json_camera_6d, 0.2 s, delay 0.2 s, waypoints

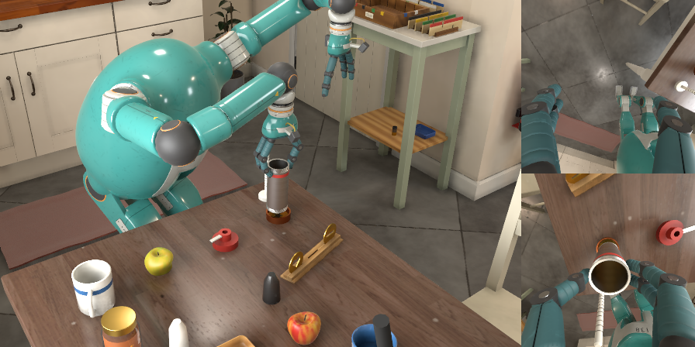R 45 -18 1529, -1 86 52, -87 24 -42, 45, tips 0 -31 145, 12 32 146, -12 32 146. L 218 -260 1760, 0 86 51, -53 44 -73, 126, tips 0 75 145, 12 -74 147, -12 -74 147. Base. Camera 922, 0 -86 -51
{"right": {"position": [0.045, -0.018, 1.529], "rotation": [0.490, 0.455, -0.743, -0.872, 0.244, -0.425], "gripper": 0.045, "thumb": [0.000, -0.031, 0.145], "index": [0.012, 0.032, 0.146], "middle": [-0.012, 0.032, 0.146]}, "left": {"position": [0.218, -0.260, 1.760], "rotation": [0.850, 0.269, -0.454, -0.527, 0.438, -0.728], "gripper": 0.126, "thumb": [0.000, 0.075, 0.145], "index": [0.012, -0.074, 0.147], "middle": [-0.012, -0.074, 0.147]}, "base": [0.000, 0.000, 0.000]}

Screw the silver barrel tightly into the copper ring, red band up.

{"right": {"position": [0.049, 0.000, 1.537], "rotation": [0.505, 0.449, -0.737, -0.863, 0.254, -0.437], "gripper": 0.031, "thumb": [0.000, -0.001, 0.134], "index": [0.012, 0.008, 0.139], "middle": [-0.012, 0.008, 0.140]}, "left": {"position": [0.218, -0.260, 1.760], "rotation": [0.850, 0.269, -0.454, -0.527, 0.438, -0.728], "gripper": 0.126, "thumb": [0.000, 0.075, 0.145], "index": [0.012, -0.074, 0.147], "middle": [-0.012, -0.074, 0.147]}, "base": [0.000, 0.000, -0.001]}
